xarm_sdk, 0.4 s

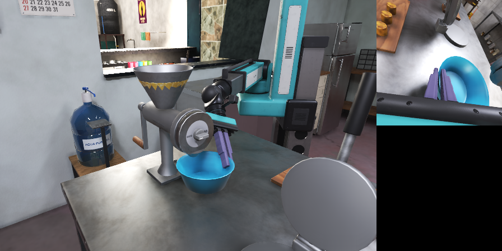R 216 812 70, -25 75 -61, 76 54 35, 7. Camera 242 1463 445, 14 -92 -36, -99 -14 -1
arm.set_servo_cartesian([215.5, 811.5, 70.4, 150.1, -44.9, 147.3])
arm.set_gripper_position(48)

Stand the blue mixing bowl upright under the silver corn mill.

arm.set_servo_cartesian([243.2, 842.0, 64.5, 149.6, -44.9, 146.8])
arm.set_gripper_position(0)
